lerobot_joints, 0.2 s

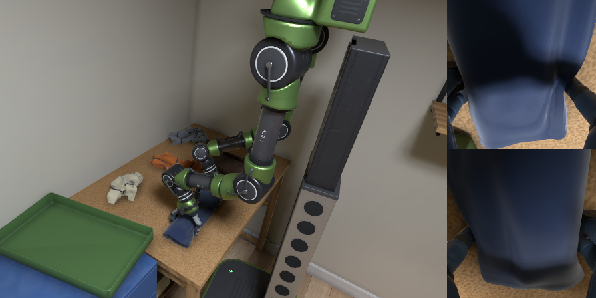R joints -31 -1 73 24 -104 37, 309 -37 17, 0 0 -100, 99 -13 0, 87, tips 0 -52 146, 12 52 147, -12 52 147. L joints -11 -6 78 2 -112 4, 319 169 18, 0 0 -100, -99 14 0, 85, tips 0 51 146, 12 -51 147, -12 -51 147. Torso joints 816. Base. Camera -36 956 939, 25 -81 -52, -92 -37 13
{"right_j1.pos": -30.5, "right_j2.pos": -1.1, "right_j3.pos": 73.2, "right_j4.pos": 24.0, "right_j5.pos": -104.0, "right_j6.pos": 37.4, "right_grip.pos": 69, "right_thumb_x.pos": 0.0, "right_thumb_y.pos": -52.4, "right_thumb_z.pos": 146.0, "right_index_x.pos": 11.5, "right_index_y.pos": 51.7, "right_index_z.pos": 146.9, "right_middle_x.pos": -11.5, "right_middle_y.pos": 51.5, "right_middle_z.pos": 146.9, "left_j1.pos": -11.4, "left_j2.pos": -6.0, "left_j3.pos": 78.5, "left_j4.pos": 2.3, "left_j5.pos": -112.0, "left_j6.pos": 3.6, "left_grip.pos": 67, "left_thumb_x.pos": 0.0, "left_thumb_y.pos": 50.7, "left_thumb_z.pos": 145.6, "left_index_x.pos": 11.5, "left_index_y.pos": -51.3, "left_index_z.pos": 147.1, "left_middle_x.pos": -11.5, "left_middle_y.pos": -50.7, "left_middle_z.pos": 147.1, "t1.pos": 815.9, "forward.pos": 0.0, "left.pos": 0.0, "turn_left.pos": 0.0}

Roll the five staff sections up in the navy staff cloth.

{"right_j1.pos": -30.6, "right_j2.pos": -1.3, "right_j3.pos": 73.3, "right_j4.pos": 24.1, "right_j5.pos": -103.9, "right_j6.pos": 37.5, "right_grip.pos": 68, "right_thumb_x.pos": 0.0, "right_thumb_y.pos": -52.6, "right_thumb_z.pos": 146.0, "right_index_x.pos": 11.5, "right_index_y.pos": 51.8, "right_index_z.pos": 146.8, "right_middle_x.pos": -11.5, "right_middle_y.pos": 51.6, "right_middle_z.pos": 146.7, "left_j1.pos": -11.4, "left_j2.pos": -6.2, "left_j3.pos": 78.6, "left_j4.pos": 2.4, "left_j5.pos": -112.0, "left_j6.pos": 3.7, "left_grip.pos": 67, "left_thumb_x.pos": 0.0, "left_thumb_y.pos": 51.2, "left_thumb_z.pos": 145.6, "left_index_x.pos": 11.5, "left_index_y.pos": -50.9, "left_index_z.pos": 147.1, "left_middle_x.pos": -11.5, "left_middle_y.pos": -50.5, "left_middle_z.pos": 147.1, "t1.pos": 815.9, "forward.pos": -0.1, "left.pos": 0.0, "turn_left.pos": 0.0}
